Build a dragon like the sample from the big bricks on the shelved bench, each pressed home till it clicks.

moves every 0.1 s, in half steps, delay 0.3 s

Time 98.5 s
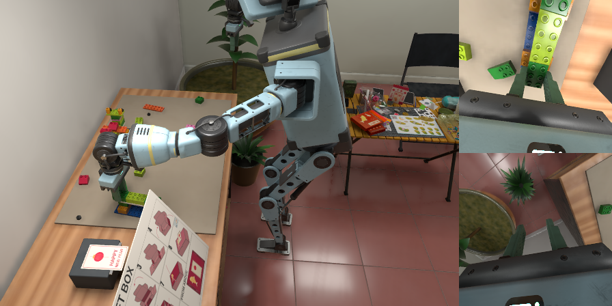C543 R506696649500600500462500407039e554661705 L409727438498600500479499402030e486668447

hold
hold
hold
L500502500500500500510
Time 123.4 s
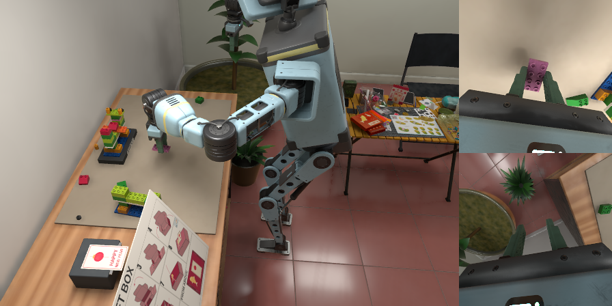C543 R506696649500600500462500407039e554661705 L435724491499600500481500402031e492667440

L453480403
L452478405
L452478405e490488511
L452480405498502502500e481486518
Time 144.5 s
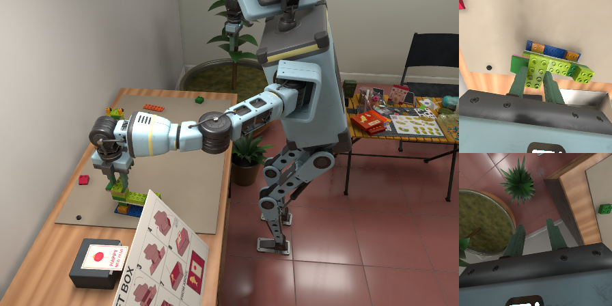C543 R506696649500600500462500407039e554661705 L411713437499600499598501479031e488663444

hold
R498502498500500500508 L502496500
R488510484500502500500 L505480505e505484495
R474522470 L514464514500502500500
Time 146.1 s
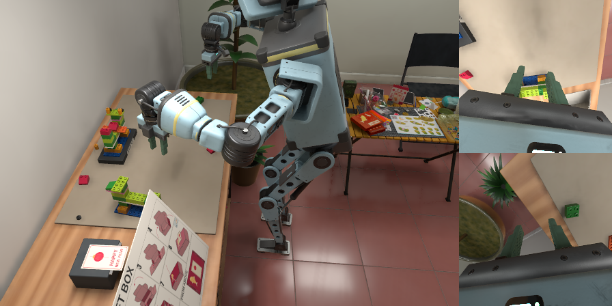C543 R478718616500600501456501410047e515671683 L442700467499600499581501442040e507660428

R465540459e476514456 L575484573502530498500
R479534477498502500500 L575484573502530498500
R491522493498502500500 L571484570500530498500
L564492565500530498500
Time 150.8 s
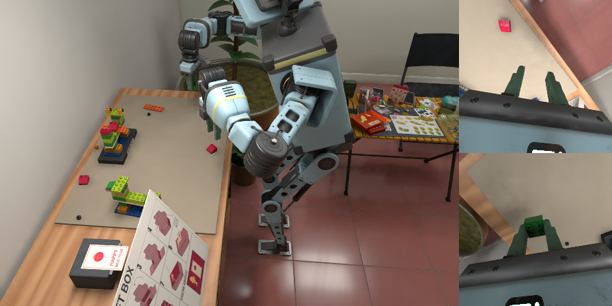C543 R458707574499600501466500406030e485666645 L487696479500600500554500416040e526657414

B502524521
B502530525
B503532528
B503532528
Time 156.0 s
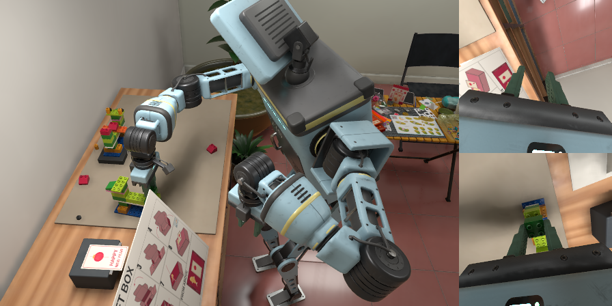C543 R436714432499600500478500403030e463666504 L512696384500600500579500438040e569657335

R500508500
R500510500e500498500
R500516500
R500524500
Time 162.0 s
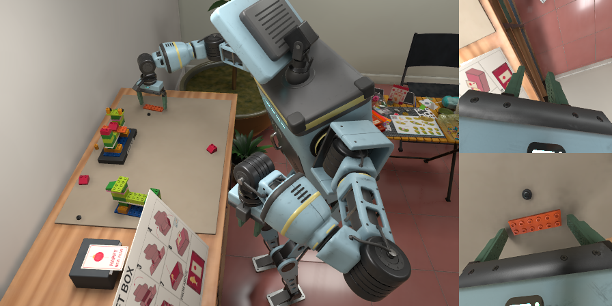C543 R412739585500600501404500530109e486673601 L512696384500600500579500438040e569657335

hold
R500500500498500500475
hold
R500500500500500500500
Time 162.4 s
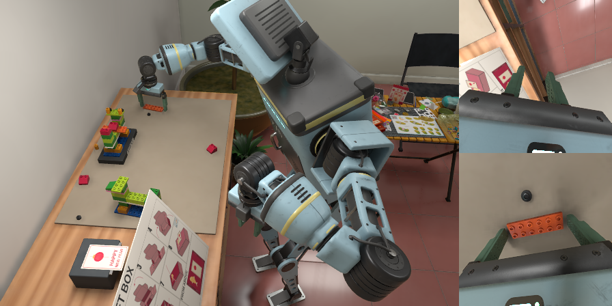C543 R411741585500600501404500530109e485674601 L512696384500600500579500438040e569657335

hold
R500496498
R501478496
R500458488500498500500
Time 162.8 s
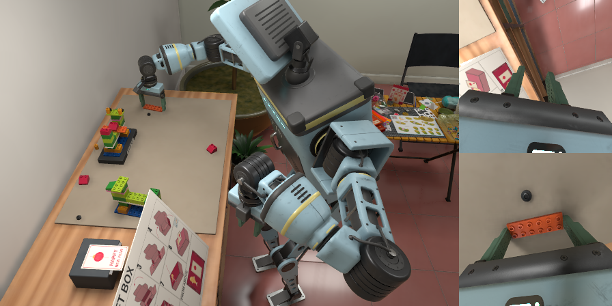C543 R411741585500600500404500530095e486674601 L512696384500600500579500438040e569657335

R501446460500488500500
R506448428500476500500
R507458406500470500500e480488485
R506470398500470500500
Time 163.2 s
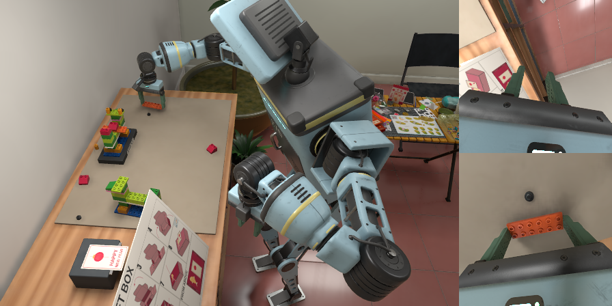C543 R411735583500600500404500528094e486673602 L512696384500600500579500438040e569657335

R508476396500470498500
R508478396500470500500
R506480396500470500500
R506480396498470500500
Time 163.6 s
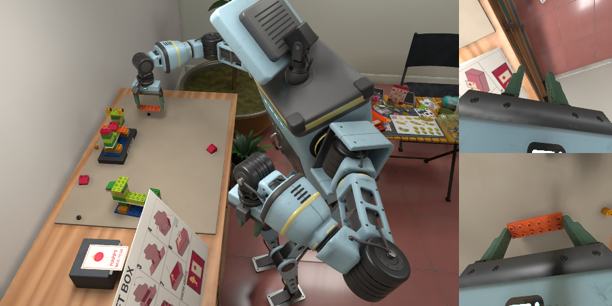C543 R413727563499600501400499507094e482671599 L512696384500600500579500438040e569658335

R508480396498470500500e460492452
R508480396500470500500
R508478396500472500500
R508480396500472500500
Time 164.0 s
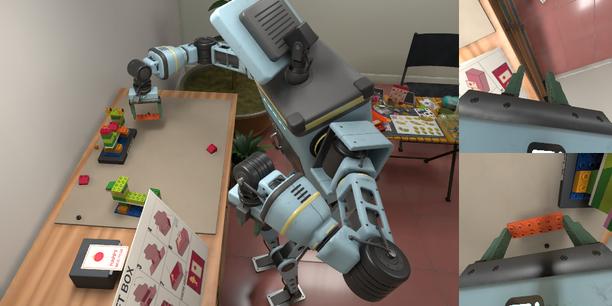C543 R414722540499600500401500484094e474671590 L512696384500600500579500438040e569657335

R506478396500470500500
R506478398498470500500
R508480398498470500500e468488425
R508480396500470500500
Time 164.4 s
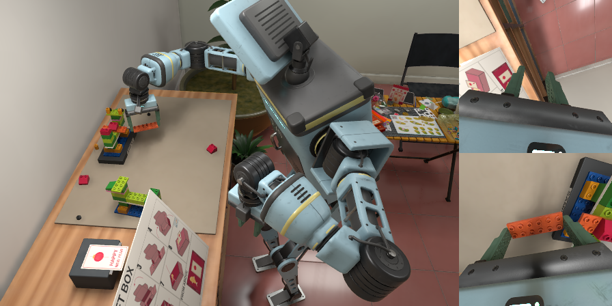C543 R416718518499600501407500463094e466670578 L512696384500600500579500438040e569657335

R506478396500470500500
R506480396500470500500
R506478396500472502500
R508478396500472502500
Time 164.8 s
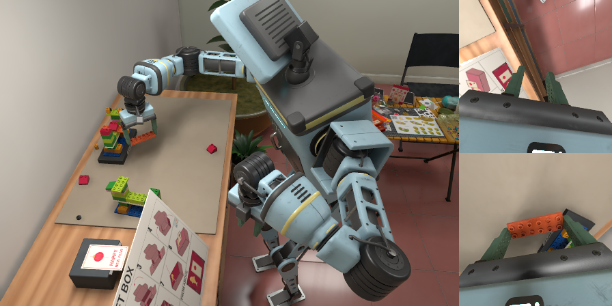C543 R418713495500600500418500443094e459668562 L512696384500600500579500438040e569657335

R508480398500470500500e495478404
R506480398500470500500
R506480396500470500500
R508482396498470502500
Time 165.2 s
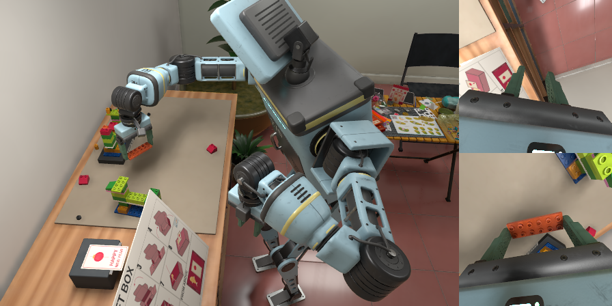C543 R419709473500600500432500426094e456666542 L512696384500600500579500438040e569657335

R508496398498470502500
R507514404500472502500
R504544426500472500500
R502566454500472500500
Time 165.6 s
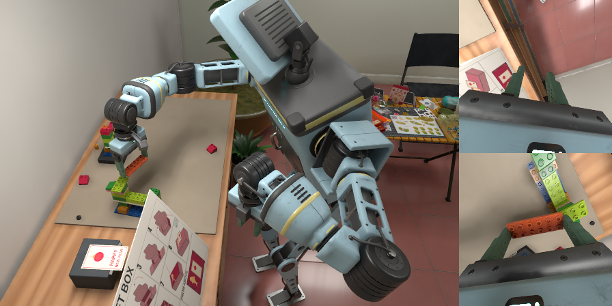C543 R421705450500600500451500413094e458662519 L512696384500600500579500438040e569657335

R501566480500474500500
R499548494500480502500
R498526500500488500500
R500508500
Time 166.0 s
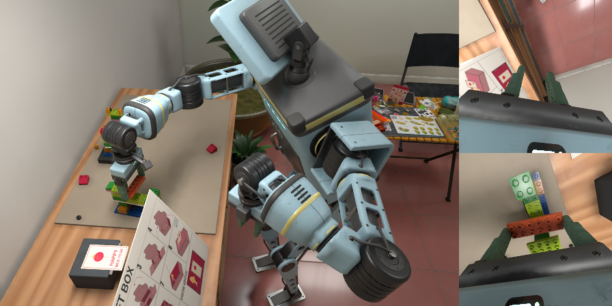C543 R422715436500600500471500404094e464665500 L512696384500600500579500438040e569657335

hold
hold
hold
hold
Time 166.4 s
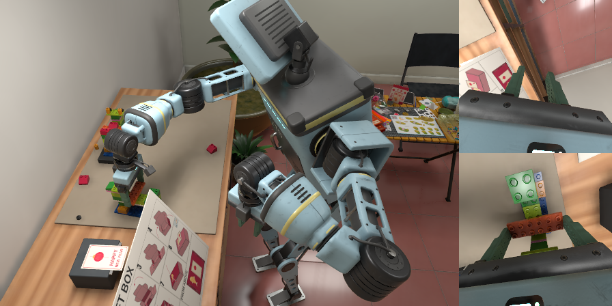C543 R421720436500600500478500402094e465668499 L512696384500600500579500438040e569657335

R500506500
R500512502
R500514502
R500512500
R500510500
R500508500
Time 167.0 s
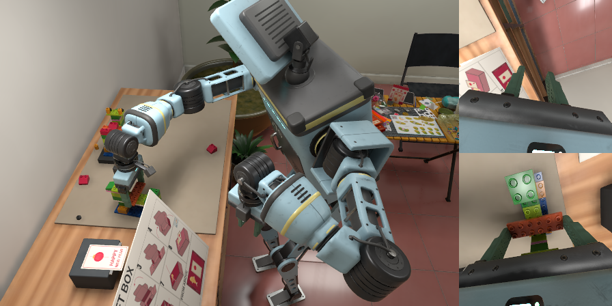C543 R421721436500600501478500402094e465669499 L512696384500600500579500438040e569657335

R500510500
R500516500e500500500
R500522500
R500524500
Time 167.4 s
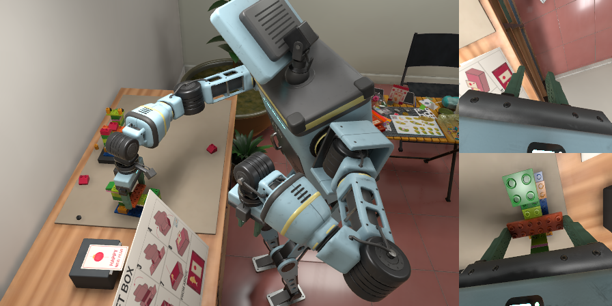C543 R421723436500600500478500402094e465670499 L512696384500600500579500438040e569657335

hold
hold
R500514500
R500504500
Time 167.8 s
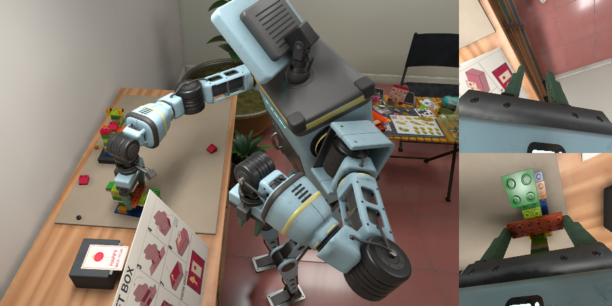C543 R421724436499600500478500402094e465669499 L513696384500600500579500438040e569657335

hold
R500502500
hold
hold
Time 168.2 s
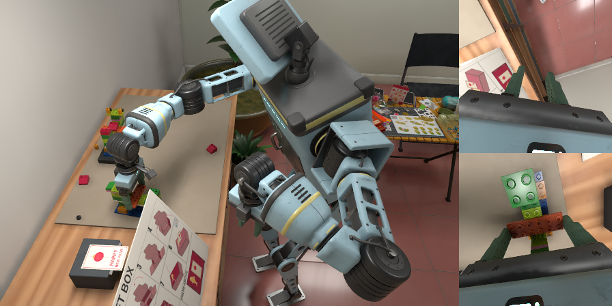C543 R421724436499600500478500402094e465669500 L512696384500600500579500438040e569658335

R500502502500500498510
R500502502500500498509
R500502500500500500500
hold
R500488500
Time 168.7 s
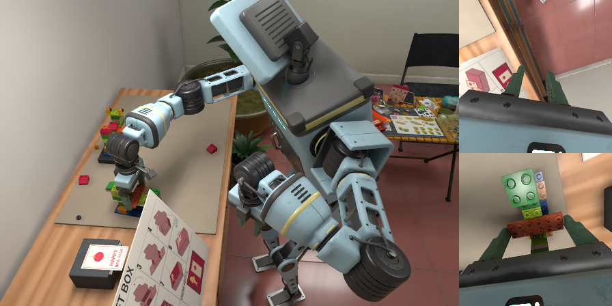C543 R421724436500600500478500402104e465669499 L512696384500600500579500438040e569657335

R500464500
R505438509500494498460
R517422521500484498460
R531432539499478496460
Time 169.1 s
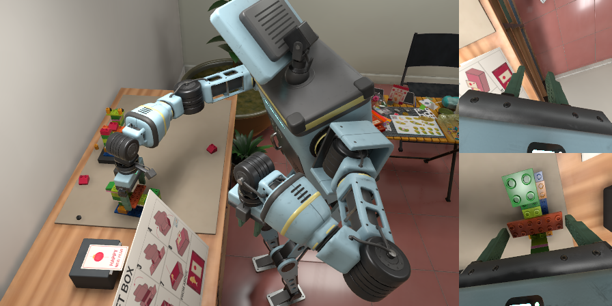C543 R421722436500600500478500402103e465669500 L512696384500600500579500438040e569657335

R543464554499478496472e468490587
R551494567501480496500
R561512575501478496500
R566524580501476494500
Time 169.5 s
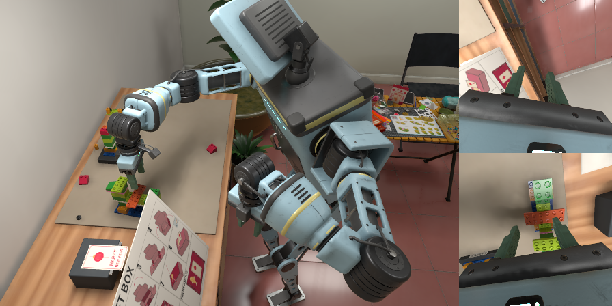C543 R426708442501600500490500401053e461663507 L512696384500600500579500438040e569657335

R567530584501474494500
R567532584501474494500e497524594
R567532584501474494500e504520589
R569532584501474494500e509520586
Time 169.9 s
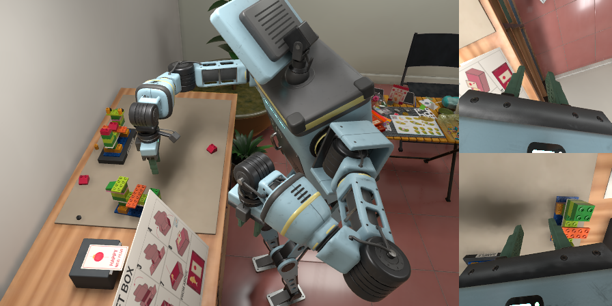C543 R439710458503600500507500400047e456666529 L512696384500600500579500438040e569657335

R568530582501474494500
R567532584503476492500
R567528584503474494500
R569530586503474494500
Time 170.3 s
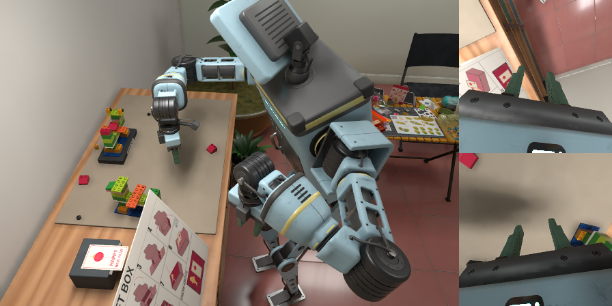C543 R453717476506600501526500403047e456671549 L512696384500600500579500438040e569657335

R569530584503474494500
R566530582503474494500
R562532579503474494500
R555530570503476496500e536502563
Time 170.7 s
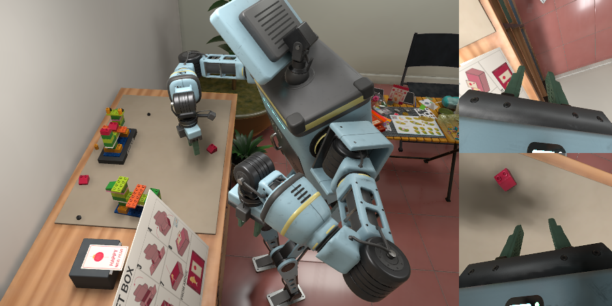C543 R468723494509600504544500410047e461675566 L512696384500600500579500438040e569658335

R540530550503480496500
R523530527503484496500
R511522512501490496500
hold
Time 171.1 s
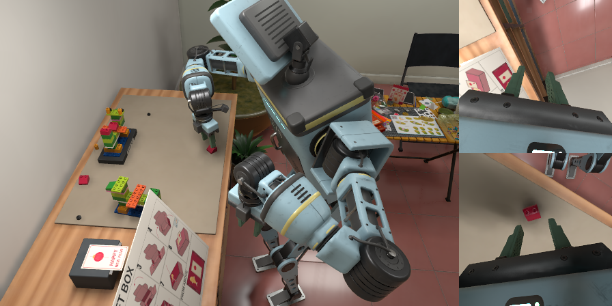C543 R481730511510599508561500421047e470677583 L512696384500600500579500438040e569657335

R500500500
hold
hold
R498508500
R496516499
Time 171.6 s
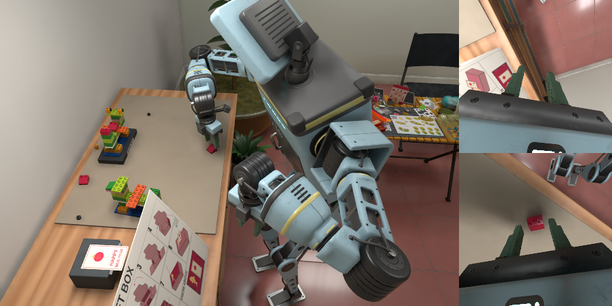C543 R482733512511599509564499423047e471678584 L512696384500600500579500438040e569657335

R496522499
R498524500
R500522498
R500518498
R500510500
